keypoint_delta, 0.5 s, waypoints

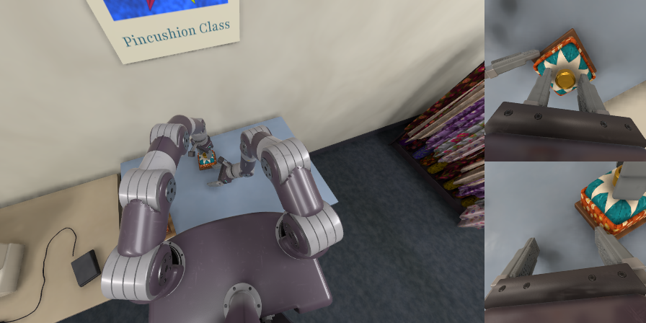R -153 862 428, -79 60 14, 17 0 99, 94. L -193 810 527, 0 100 1, -86 -1 52, 44. Base. Camera 882, 0 86 51, 100 0 0

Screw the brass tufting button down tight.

L500500500499501435500500565 B500500500
